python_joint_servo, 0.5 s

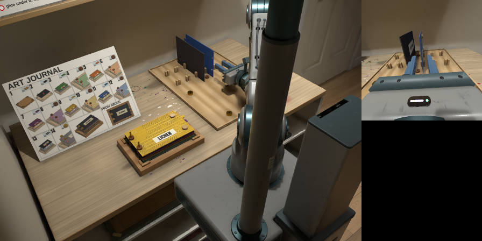R joints 42 60 -3 111 135 86 8, 591 -305 99, 100 3 0, 3 -100 -1, 28. Torso joints 554. Base. Camera -355 493 863, 64 -39 -66, -56 -83 -5
arm.servo_j([0.738, 1.051, -0.058, 1.944, 2.348, 1.499, 0.146])
arm.gripper.move(0.028)
torso.move(0.554)
base.move(0.000, 0.000, 0.000)

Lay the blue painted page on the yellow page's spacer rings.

arm.servo_j([0.724, 1.073, -0.038, 1.920, 2.391, 1.484, 0.133])
base.move(0.000, 0.000, 0.001)
